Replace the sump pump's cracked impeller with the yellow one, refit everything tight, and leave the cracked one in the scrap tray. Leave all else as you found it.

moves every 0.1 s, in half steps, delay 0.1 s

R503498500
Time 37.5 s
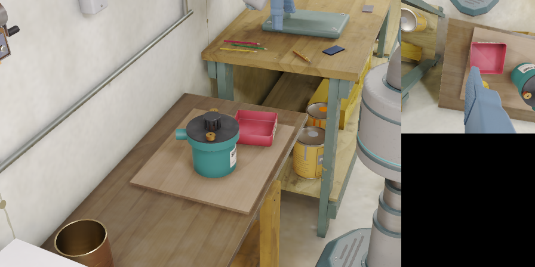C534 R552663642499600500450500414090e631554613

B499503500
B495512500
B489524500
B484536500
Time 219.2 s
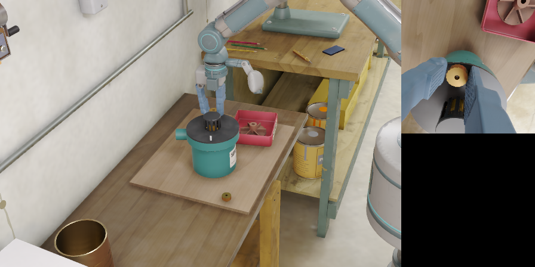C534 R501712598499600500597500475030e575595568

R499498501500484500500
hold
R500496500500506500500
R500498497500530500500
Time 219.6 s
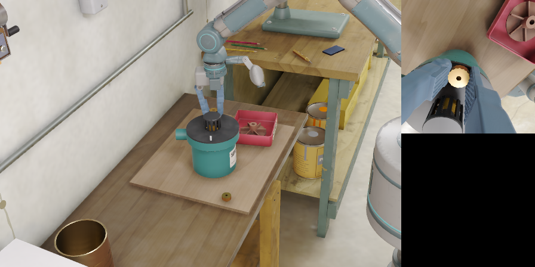C534 R501712598500600500600500495024e575596568

R500498494501558501500
R497498492501588501500
R495498490501608501500
R492498490501618501500
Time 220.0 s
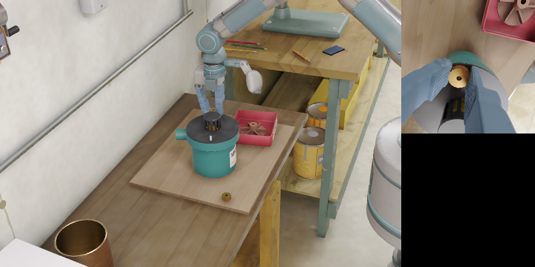C534 R500712597501600500591500458024e575596567

R491498492501620501500
R491498495501618501500
R490498496501618501500
R490498499501620501500
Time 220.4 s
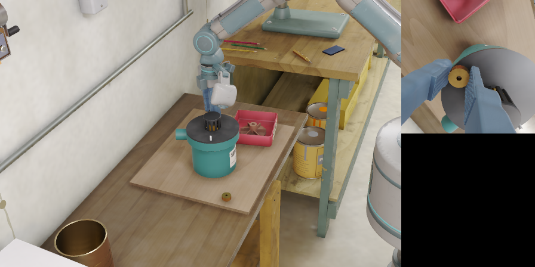C534 R498712596501600500528500404024e573597567

R490498502501620501500
R492498503504618501500
R492498506504618501500
R493498507503620500500
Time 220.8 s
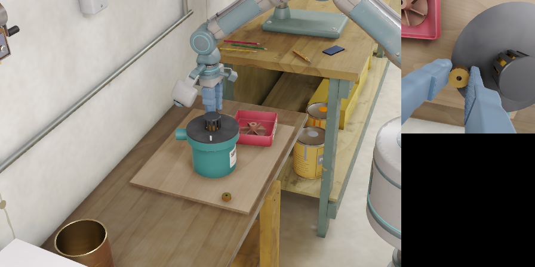C534 R496713596500600499437499422024e572599568

R495498509503620500500
R499498510504618498500
R501498511504618498500
R502498510503620497500
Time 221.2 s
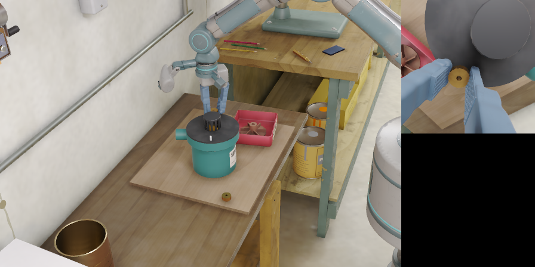C534 R495713598499600499401499486024e572599569

R505498510503620497500
R507498507503618497500
R509498505503618497500
R510498504501620496500
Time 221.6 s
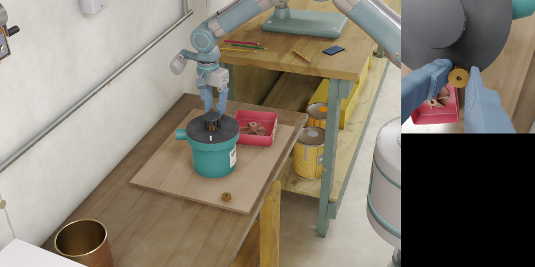C534 R496713601499600500425499566024e572599569

R511498502500618497500
R510498501500600497500
R507498498500578497500
R504498498499544499500
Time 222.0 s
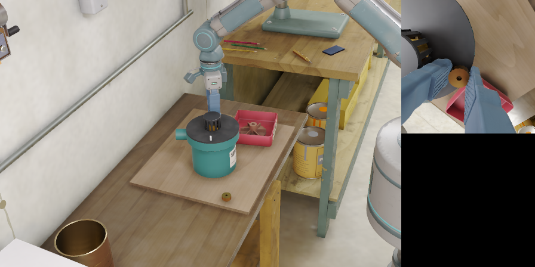C534 R498713602499600500496500600024e573598570

R501498499499518499500
hold
hold
R499498501499498501510
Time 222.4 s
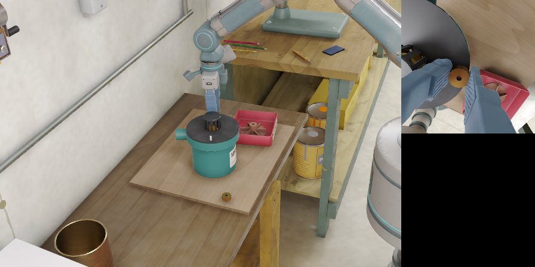C534 R498713602500600500517499599024e573598570

R499496504499498501507
hold
R499498504500494500500
R500498500500470500500
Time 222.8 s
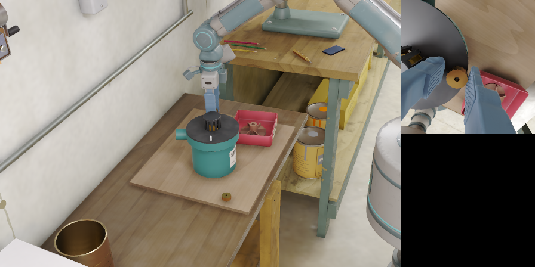C534 R498713602500600500516500599031e573598570

R496496499500442500500
R491496498497412500500
R488498495497392500500
R488498492499382501500
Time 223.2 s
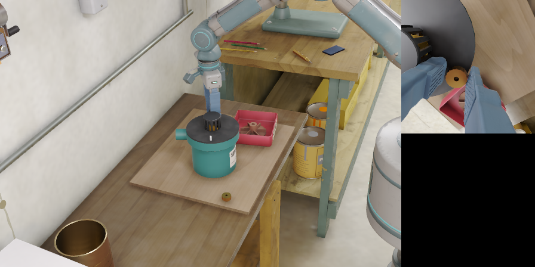C534 R496712602500600500469500595031e572599570

R491496489499380501500
R494496486499382501500
R495498488499382501500
R498498485499380501500
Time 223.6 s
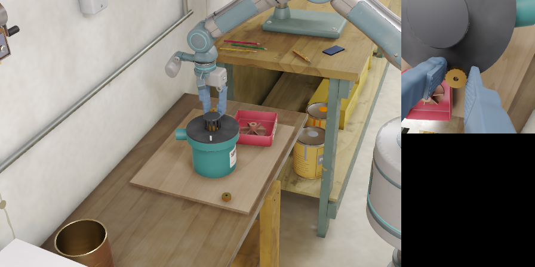C534 R494713600500600500404500529031e571600569

R501496484499380501500
R505496483499382501500
R509496487499382501500
R514498488499380501500
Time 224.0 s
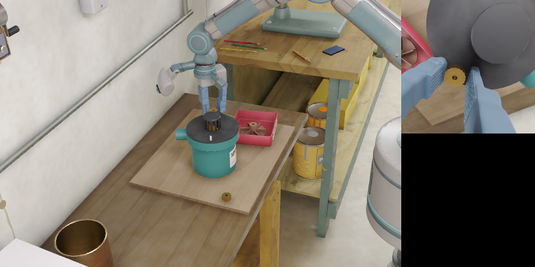C534 R494712597500600500410500455031e571600568

R515498489500380500500
R517498491499382499500
R515496495499382499500
R518496500497382500500
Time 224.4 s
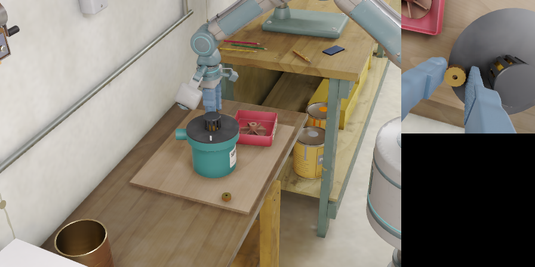C534 R496712595500600500475500403031e573597566

R519496503497380500500
R519498506500380500500
R516498506500380500500
R513496509500382500500
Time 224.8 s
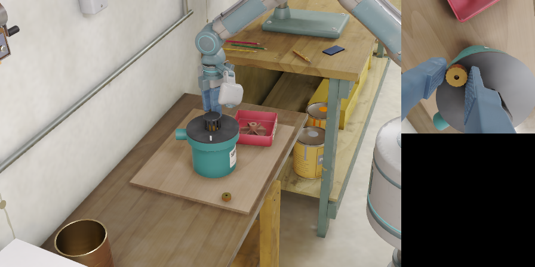C534 R500713595500600500558500418031e574596566

R511496512499384499500
R508498512500400500500
R502498510500422500469
R500498506500456500500
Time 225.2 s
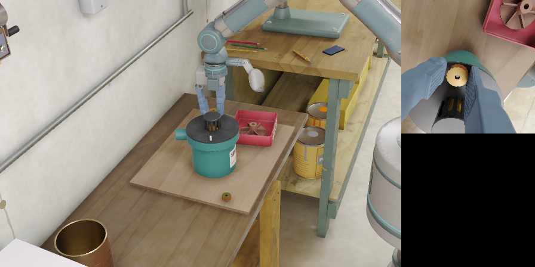C534 R501712598500600500599500487031e575595568

R499498501
hold
R500498500501506501500
R500498497501528501500
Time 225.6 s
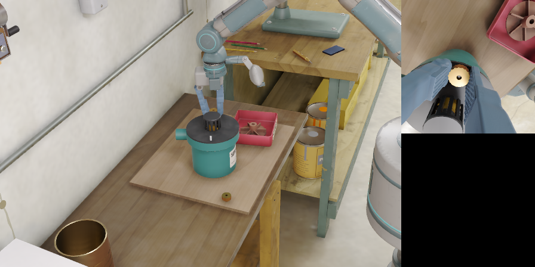C534 R501712598501600500600499494024e575596568

R500498494501558501500
R497498492501588501500
R495498490501608501500
R494498492501618501500
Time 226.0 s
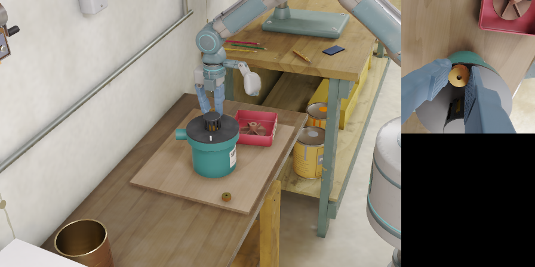C534 R500712597501600500586500449024e575596567

R491498492501620501500
R491498495501618501500
R490498496501618501500
R490498499501620501500
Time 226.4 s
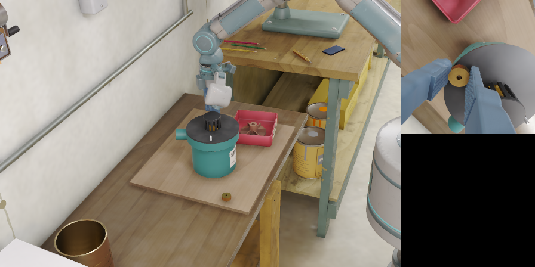C534 R498712596501600499507499400024e573597567

R490498502503620500500
R492498503503618500500
R493498505503618500500
R495498506504620501500
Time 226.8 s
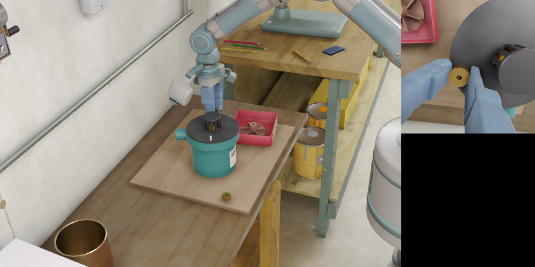C534 R496712596500600499437499422024e572598567

R496498507504620498500
R499498510504620498500
R500498508503618497500
R503498508503618497500
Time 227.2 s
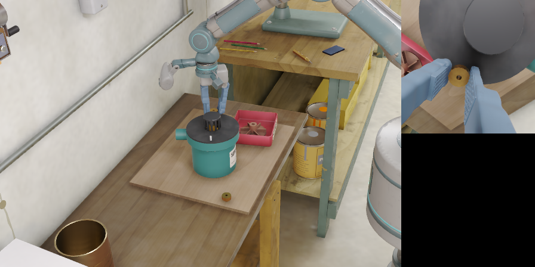C534 R495712599499600499400499498024e572599569

R505498507503620497500
R507498507503620497500
R509498505501620496500
R509498502501620496500
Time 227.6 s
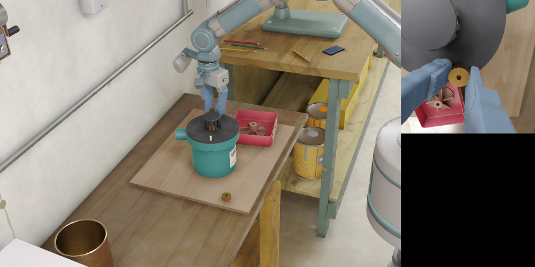C534 R496712601498600500441499581024e573599570

R510498501500616497500
R508498500500600497500
R506498497499578499500
R503498497499546499500
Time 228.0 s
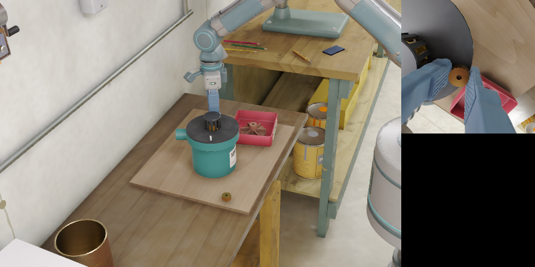C534 R498713602499600501508499600024e573598570

hold
hold
hold
R497498500500500500510
R497498503500500500506
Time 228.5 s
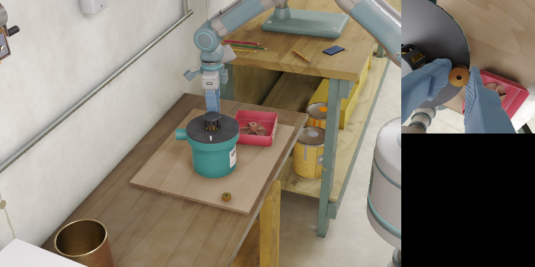C534 R499713602500600501516499599024e573598570

hold
R501498501497494500500
R500496500497470500500
R497496500500442500500
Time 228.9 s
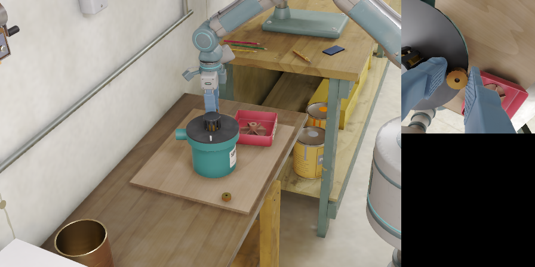C534 R498713602500600500515500599030e573598570

R491498498500412500500
R488498495500392500500
R488498492499382501500
R491496489499380501500
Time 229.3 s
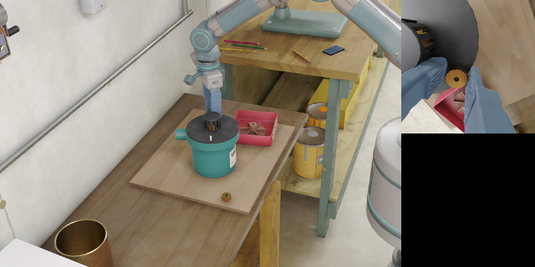C534 R496713602500600500459500591030e572600570

R494496489499380501500
R495496488499382501500
R498498485499382501500
R502498483499380501500
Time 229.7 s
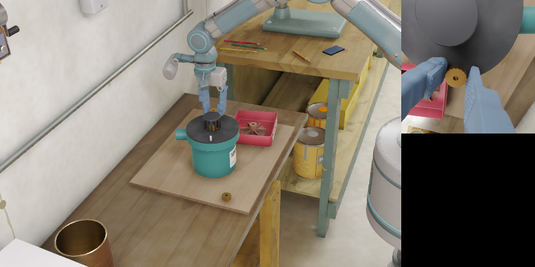C534 R494713600500600500404500528030e571600569

R505496483499380501500
R508496485499382499500
R512498487499382499500
R515498489497380500500
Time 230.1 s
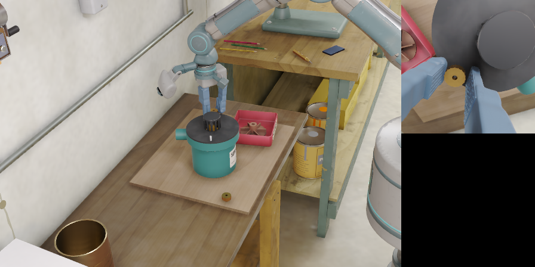C534 R494712596500600500416500446030e571599567

R517498493499380501500
R517498496499382501500
R518498498499382499500
R517496502499382499500
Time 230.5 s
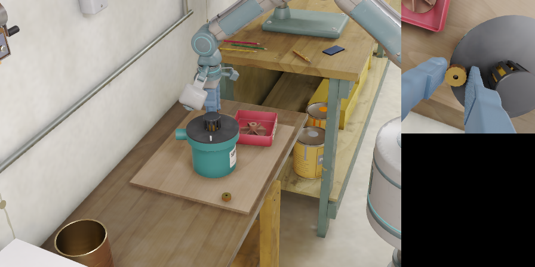C534 R497713594499600500497500400030e573596566

R517496505499380499500
R516498509500380500500
R513498512499380501500
R511496512500384500500
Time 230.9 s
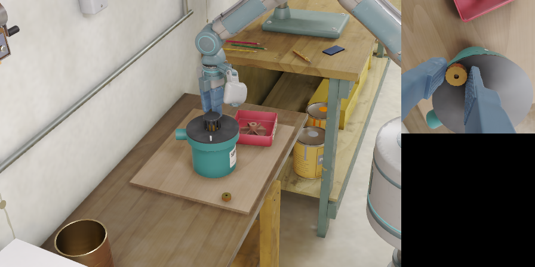C534 R500713595500600500566500425030e575595567

R508496512500400500500
R503498508500422500470
R500498506500456500500
R499498501
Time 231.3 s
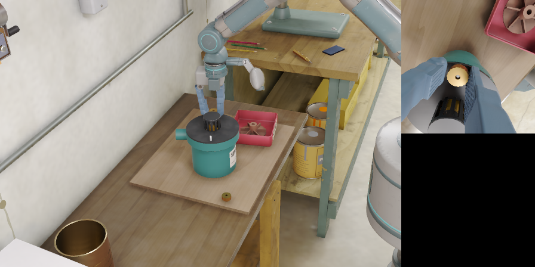C534 R501713598499600500600501492030e575595568

hold
R500496500500504500500
R500498497500528500500
R500498494501556501500
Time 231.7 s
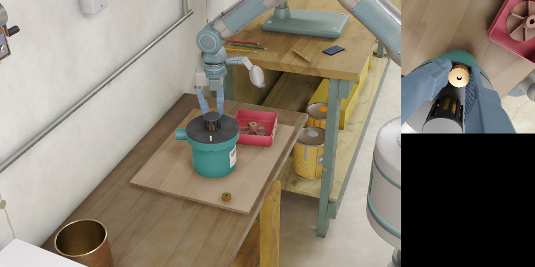C534 R501713598501600500600499493024e575596568

R497498492501584501500
R495498490501602501500
R494498492501610501500
R492498490501612501500
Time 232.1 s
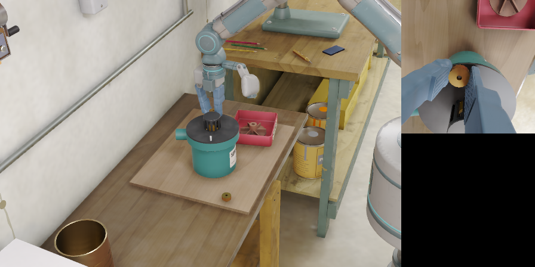C534 R500713596501600500575500434024e574596567

R493498493500612503500
R491498495500612503500
R491498498501612501500
R490498499501614501500
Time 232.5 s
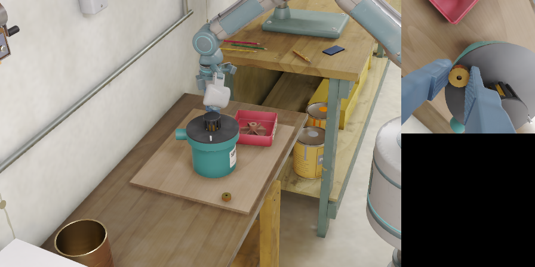C534 R498713596501600500505500400024e573597567

R490498502501614501500
R492498503503614500500
R493498505503612500500
R495498506504610501500
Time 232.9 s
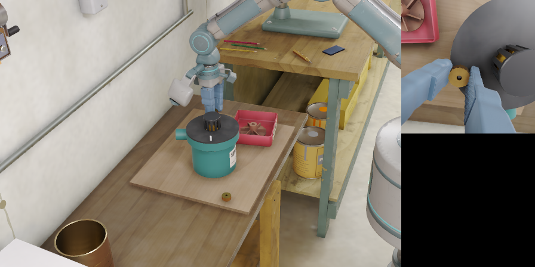C534 R496713596500600499438499422024e572599568

R496498504504594501500
R499498504504574498500
R500498500501542499500
R500498497501516499500
